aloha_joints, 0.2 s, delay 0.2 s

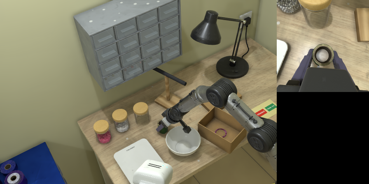R joints -12 44 14 87 3 4 -3, 595 130 795, 49 11 -86, 21 -98 0, 45. Camera -313 610 2067, 65 -28 -71, -49 -86 -12
[-0.214, 0.773, 0.245, 1.524, 0.047, 0.073, -0.047, 0.57]

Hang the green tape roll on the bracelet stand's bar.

[-0.192, 0.606, 0.304, 1.646, -0.076, -0.087, 0.292, 0.45]
